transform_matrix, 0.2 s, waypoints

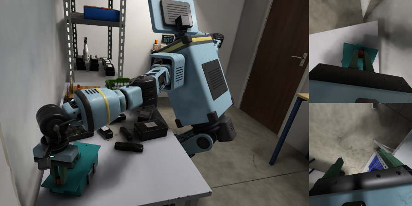R 384 -416 976, 0 0 -100, 0 100 0, 110. L 22 860 840, 0 -1 -100, 87 49 0, 14. Base. Camera -452 1104 1343, 50 -76 -41, -81 -58 11
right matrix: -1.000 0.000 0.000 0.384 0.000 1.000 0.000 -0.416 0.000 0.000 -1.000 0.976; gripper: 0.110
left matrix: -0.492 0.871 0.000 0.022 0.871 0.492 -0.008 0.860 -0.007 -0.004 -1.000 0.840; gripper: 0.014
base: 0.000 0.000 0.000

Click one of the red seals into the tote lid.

left matrix: -0.492 0.871 -0.001 0.022 0.871 0.492 -0.009 0.860 -0.007 -0.005 -1.000 0.825; gripper: 0.000
